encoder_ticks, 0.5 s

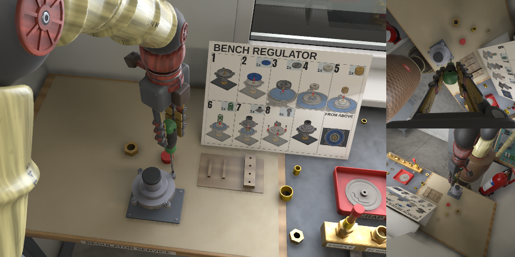R joints 12 -2 29 107 0 45 110, 480 -95 266, 0 0 -100, 85 -53 0, 31. Torso joints 253. Camera -37 -179 950, 61 4 -79, 7 -100 1
2185,2025,2382,3269,2049,2559,3299,31,253

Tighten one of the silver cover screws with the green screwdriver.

2193,2022,2383,3269,2053,2563,2494,21,253
